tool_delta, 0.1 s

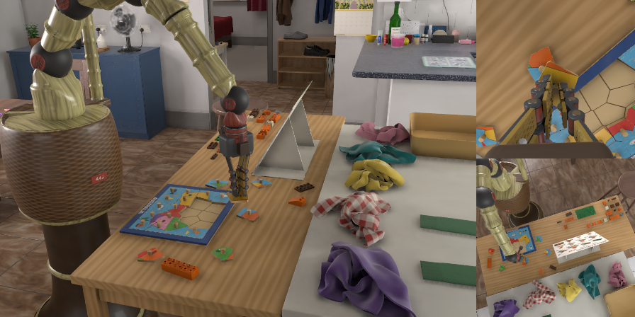R -18 634 1290, 1 100 -1, -85 0 -53, 9. Base. Camera 725, -1 38 92, 100 3 0

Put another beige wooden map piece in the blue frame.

R446529503499499522491 B500500500
